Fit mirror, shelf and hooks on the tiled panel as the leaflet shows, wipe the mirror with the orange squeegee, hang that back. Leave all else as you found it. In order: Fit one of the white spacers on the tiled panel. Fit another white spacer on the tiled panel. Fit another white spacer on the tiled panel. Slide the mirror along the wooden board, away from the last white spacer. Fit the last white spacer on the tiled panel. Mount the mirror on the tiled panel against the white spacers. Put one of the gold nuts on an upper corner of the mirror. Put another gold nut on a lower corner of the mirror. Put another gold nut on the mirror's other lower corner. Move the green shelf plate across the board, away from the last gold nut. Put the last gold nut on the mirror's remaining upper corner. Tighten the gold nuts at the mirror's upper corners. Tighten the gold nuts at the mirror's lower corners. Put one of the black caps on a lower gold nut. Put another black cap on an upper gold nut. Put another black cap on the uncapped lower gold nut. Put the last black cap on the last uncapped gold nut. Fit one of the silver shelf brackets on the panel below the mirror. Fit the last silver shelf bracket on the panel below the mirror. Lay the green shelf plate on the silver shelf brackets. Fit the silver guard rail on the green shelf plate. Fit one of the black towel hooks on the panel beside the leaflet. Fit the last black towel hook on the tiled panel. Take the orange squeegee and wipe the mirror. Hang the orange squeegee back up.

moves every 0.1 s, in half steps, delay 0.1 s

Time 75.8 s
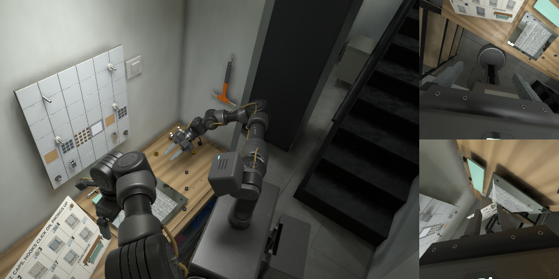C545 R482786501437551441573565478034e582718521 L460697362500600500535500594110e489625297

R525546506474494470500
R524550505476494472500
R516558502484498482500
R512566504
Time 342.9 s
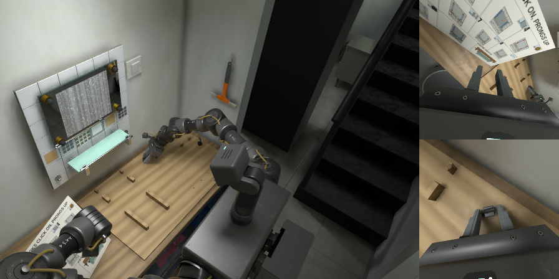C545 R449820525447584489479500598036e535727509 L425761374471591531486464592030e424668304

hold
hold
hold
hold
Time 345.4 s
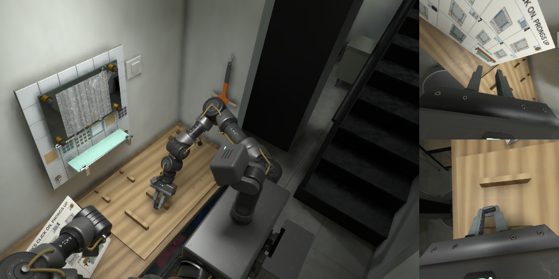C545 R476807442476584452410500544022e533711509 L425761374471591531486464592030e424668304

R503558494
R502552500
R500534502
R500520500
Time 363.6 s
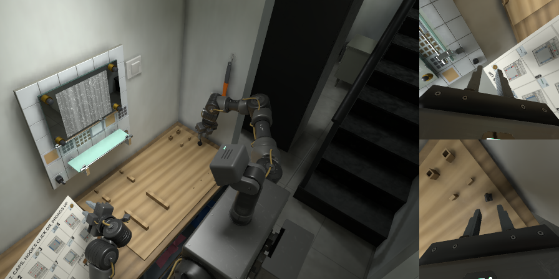C545 R526802560490598519589500546036e582709520 L414761408431536563479574436031e452790318

L519514478524490473500e573540480
L517516476524490473500e543522466
L515514476524490473500e510504453
L513516476524488471500e485490449
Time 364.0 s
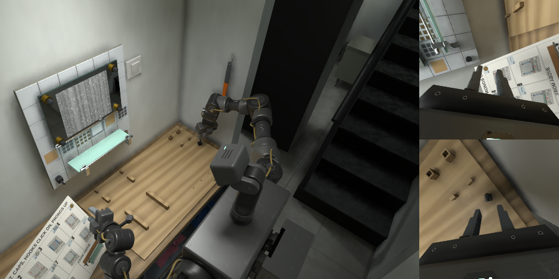C545 R526802560490598519589500546036e582709520 L419764404434538565499586449031e466798315

L513518478524488471500e474484452
L513518478524488471500e473482460
L515518480522488473500e474480468
L512516484517490478500e483486479
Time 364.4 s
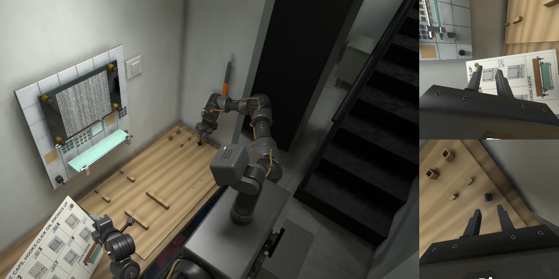C545 R526802560490598519589500546036e582709520 L422768400437540566521591464031e462795305

L508510489510494485500e491492491
L503506494505496493500e496498497
hold
hold
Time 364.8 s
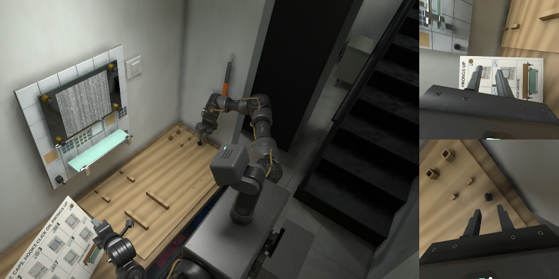C545 R526802560490598519589500546036e582709520 L424770397439542567533591474031e460793302

L500500500498500500500
hold
hold
R500514502
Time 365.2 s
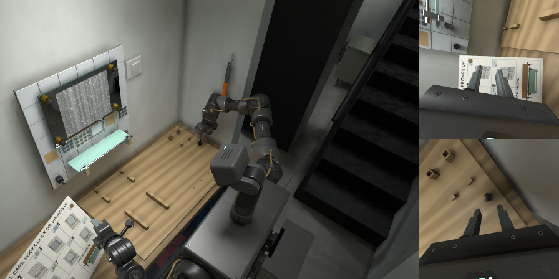C545 R526802560490598519589500546036e582709520 L424770397439542567534590473031e460794302

R497530506
R495544509502502500500
R494552511
R494556511
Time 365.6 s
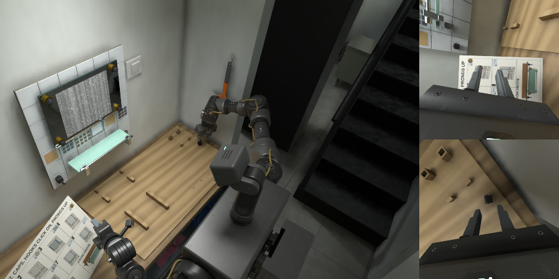C545 R525808561490598520589500546036e579712520 L424770397439542567534590473031e460794302

R495556509
R495544507
R495532505
R497516504
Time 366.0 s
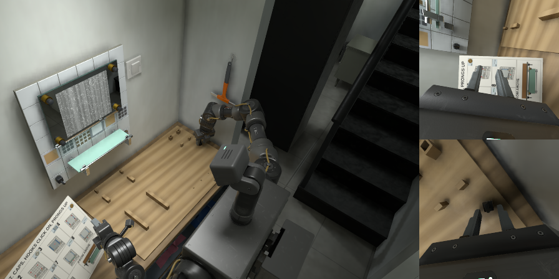C545 R524819563490597520589500546036e574718520 L424770397439543567534590473031e460794302

hold
hold
R500498500500500500476
hold
hold
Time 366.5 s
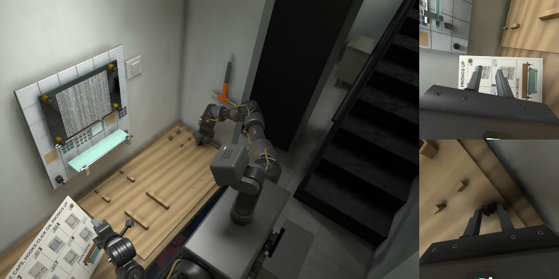C545 R524821564490597520589500545036e573719520 L424770397439542567534590473031e460794302

hold
hold
hold
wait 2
R503474494
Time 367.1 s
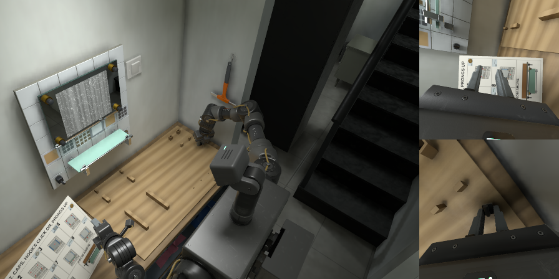C545 R524821564490597520589500545022e573719520 L424770397439542567534590473031e460794302

R506446487
R503418478500500502500
R496408471502498502500e538450499
R476424466511494512500
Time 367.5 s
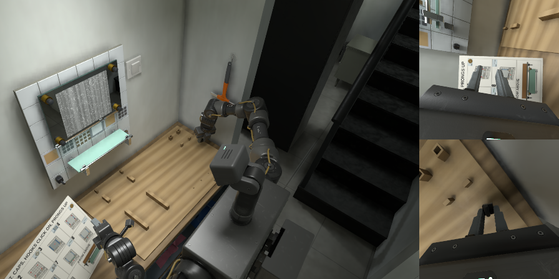C545 R524809561489597521589501546022e579714520 L424770397439542567534590473031e460794302

R455448463517492521500
R439464459522490527500
R429468458524488528500
R430470454524488528500
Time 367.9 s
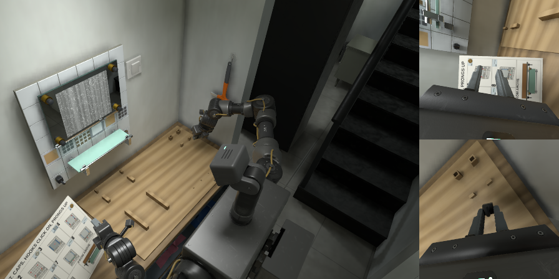C545 R515798553474591532586507551022e587710520 L424770397439542567534590473031e460794302

R430468452524488528500
R430468452524488528500
R430468454526488528500e494506501
R429468456526490528500
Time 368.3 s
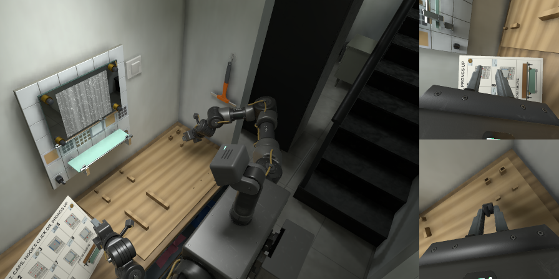C545 R500792544455578544579512560022e589711520 L424770397439542567534590473031e460794302

R430468454526490528500
R430468450526490528500
R432466452527490526500
R430466450529490526500
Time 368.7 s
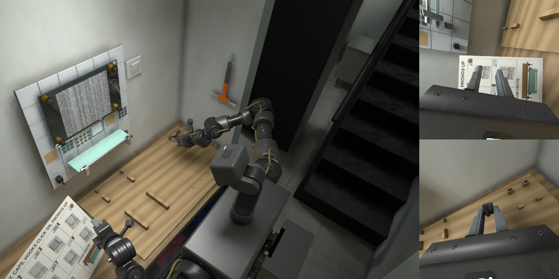C545 R486785534439558553572514568022e585714520 L424770397439542567534590473031e460794302

R430466450529490526500
R436468455527492526500e452566493
R439468457527492524500e445580488 Le494496497
R439468457529494524500e430598478
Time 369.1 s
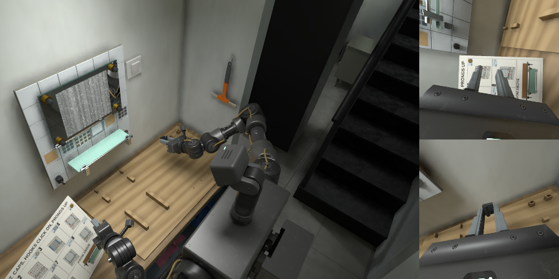C545 R472778524427536558566513574022e577723520 L424771397439543567534590473031e461794302

R437464457531494526500e414600468
R434466453530496528500e409602459
R434462451532496529500e418602450
R434464451533496527500e433598444
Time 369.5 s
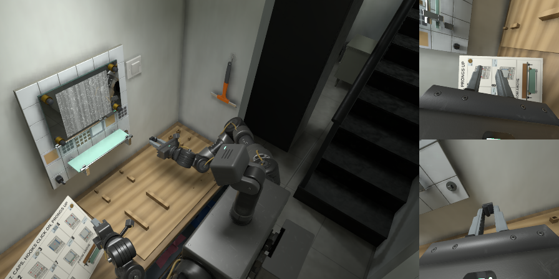C545 R459772515421512560561509579022e562741514 L424770397439542567534590473031e460794302

R438464451533498527500e442590440
R444466454529498524500e451576443
R453470459523498521500e460560450
R466478471518498517500e475542464
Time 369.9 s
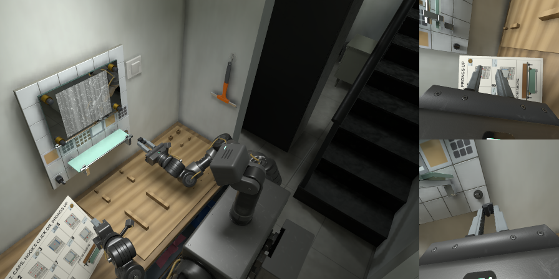C545 R447765506420487558558502581022e549759503 L424770397439542567534590473031e460794302

R478486481511498510500e485528474
R489494490505500505500e496518485
Re501512492
hold
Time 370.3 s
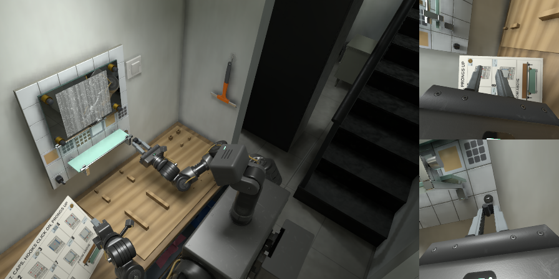C545 R443762502421478557558501581022e546766498 L424770397439542567534590473031e460794302

hold
hold
Re507508495
hold
hold
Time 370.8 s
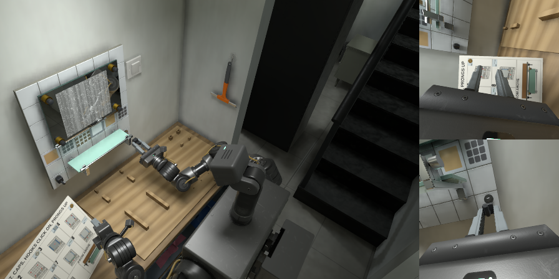C545 R443762502421478557558500581022e546767497 L424770397439542567534590473031e460794302

R500500498
hold
hold
R487492508e502504498
R475486517e500504498
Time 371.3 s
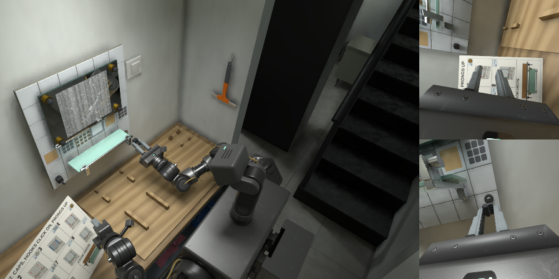C545 R443762502421478557558500581022e547768496 L424770397439542567534590473031e460794302

R471484520502500498500e496496501
R475486519
R480490515
R484498510
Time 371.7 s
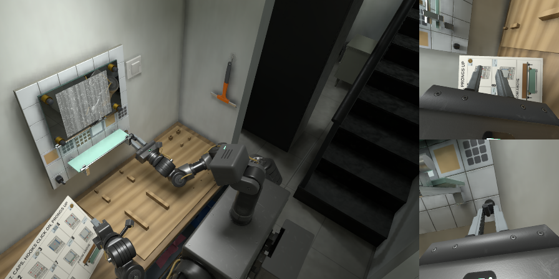C545 R437759506421477556558499581022e546767496 L424770397439542567534590473031e460794302

R489498507
R491498507
R493500505
R493500505
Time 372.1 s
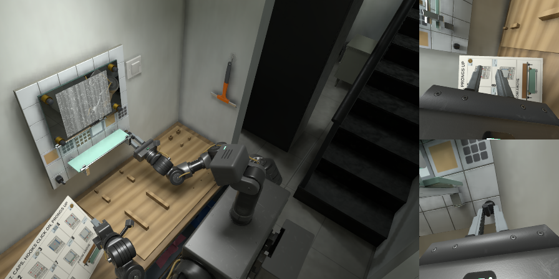C545 R435759508421477556558499581022e544766496 L424770397439542567534590473031e460794302

R493500505
R489498509
R484500510
R482500512
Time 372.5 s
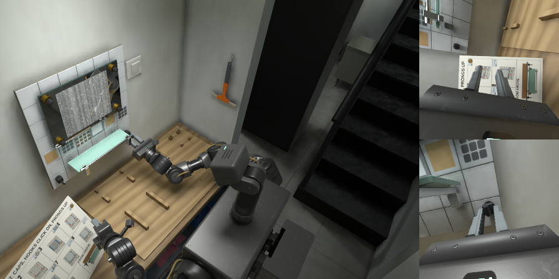C545 R433759509421477556558499581022e543766496 L424770397439542567534590473031e460794302

R489500507
R491500505
hold
hold
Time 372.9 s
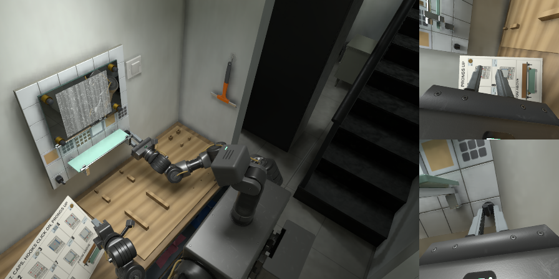C545 R432759510421477557558499581022e542766496 L424770397439542567533590473031e460794302

hold
R495500503
R498500500498498500514
R498500500498498500509
hold
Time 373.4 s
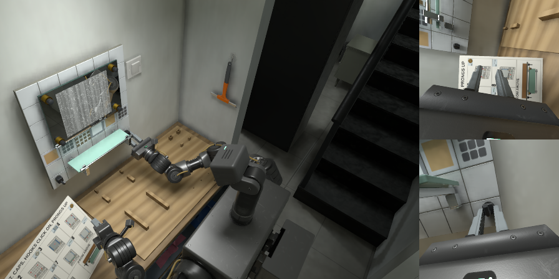C545 R432759510420478556558500582025e543766496 L424770397439542567534590473031e460794302

R500500500500500500500
hold
hold
hold
R511500491 L501492508497506508505
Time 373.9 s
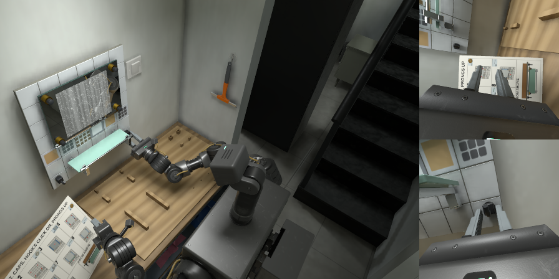C545 R432759510420478556558500582031e543766496 L424770397439542567534590473031e460794302

R523500483 L504484517494512515500
R536500477 L505478523491516521500
R542500471 L506474529488518527509e431452505
R549500464 L508472531486520530500e428444508
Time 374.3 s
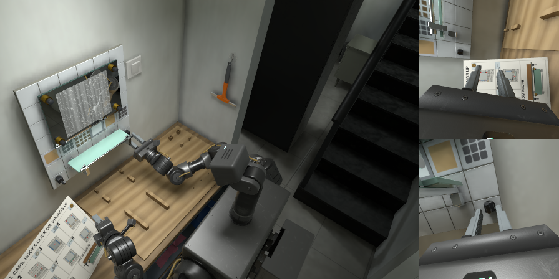C545 R436759507420478556558500582031e545767496 L424768400440539569524592468036e453789301

R552506459498500500500e534534487 L508472531486520530504e424434508
R549514452490494499500e546548476 L508470529488520531500e430430507
R544528445478490495500e548546476 L510470530488518531504e434430509
R538534443471488494500 L510470530488518531500e448440511
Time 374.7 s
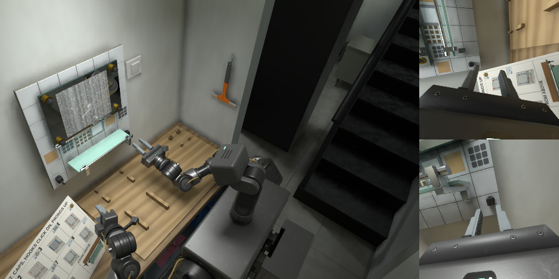C545 R446761499419481556556502583031e552773494 L425762406441533574498591458044e438777303

R534542442467486493500 L510472532488518531504e458448510
R532546442465486493500 L510474532488518531500e466456513
R532546440465488491500e531526482 L510472532487516533503
R532544440465490491500e528530476 L510472530487516533500
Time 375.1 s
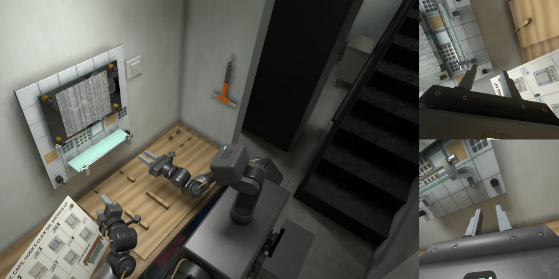C545 R453769487414497550549519585031e560778491 L427756413444527578473584452052e429766306

R533544438463490491500e526528475 L510470532489516533500
R532544440463492491500e531534468 L506470529489516535500
R532546440463492489500e531536462 L508474531489514535500
R534544440465494489500e525532465 L508470529489514533500
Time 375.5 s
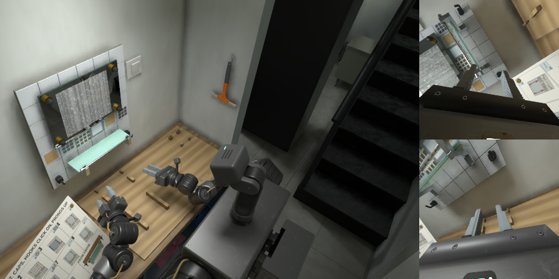C545 R460778474411515543545537581031e565785486 L428750419447521582449570450055e426761309

R535544438465494487500e524532459 L508472529489512533500
R535544438463496487500e527536449 L506470529491512535500
R534544440465498487500e525534449 L508474531491512535500
R527534453471498490500e522526455 L506470529491512535500
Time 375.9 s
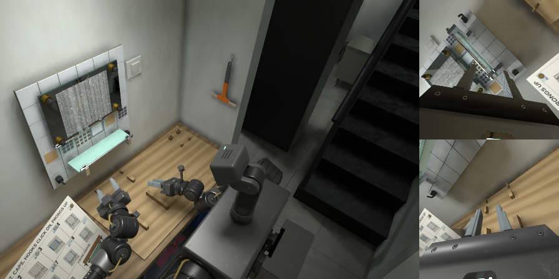C545 R467788462411532533546553571031e571792477 L430745425450514586430551451055e424758313

R519524466479500491500e520524460 L506472531491510537500
R510512483e512516473 L508470531491510537500
Re506506489 L508470531491508537500
R500502500500500500500 L506472529493508535500
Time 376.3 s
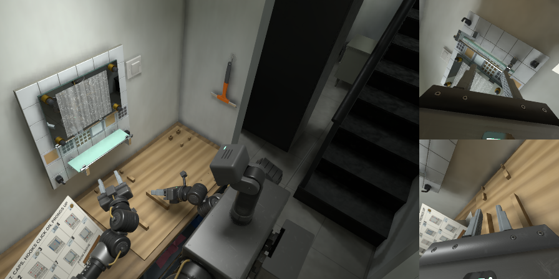C545 R472793454413542527549561563031e575797469 L431739432454508589416528454055e422755318

L508474529493508535500
L507478523494506529500
L504482515495504520500
L501490506499502510500
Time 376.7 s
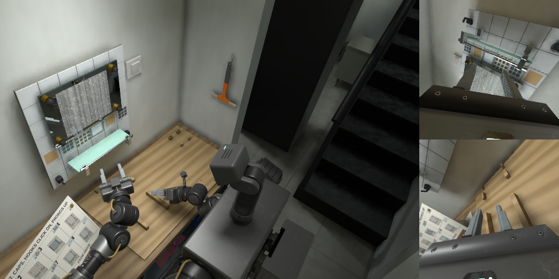C545 R471793454413542527549561563031e575797469 L433733438458501591410504458055e421753323

hold
hold
hold
hold
B500500494
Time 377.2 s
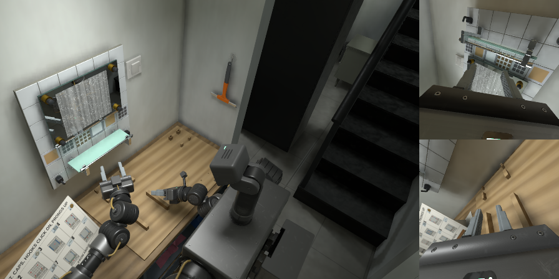C545 R471793454413542527549561563031e575797469 L433732438458500591409500458055e421752323

B500500484
L502500502 B500500471
R504500503 L503500505 B500500460
B500500451
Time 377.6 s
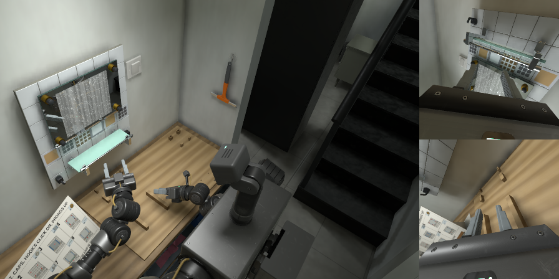C545 R476793458415542531552561560031e580797468 L436732444463500593407500463055e420752329

L502500502 B500500442
L502500500 B500500434
B500500428
R502500500 B500500425
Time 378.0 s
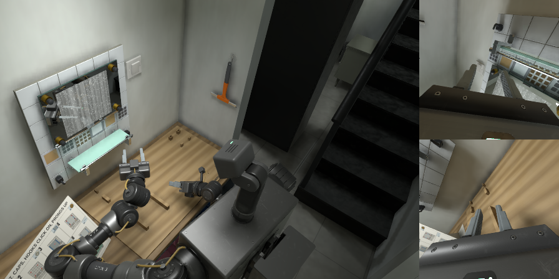C545 R494793470421542545561561551031e598796463 L452732463479500598402500479055e417752354

B500500423
R502500500 L502500500 B500500423
B500500423
B500500426
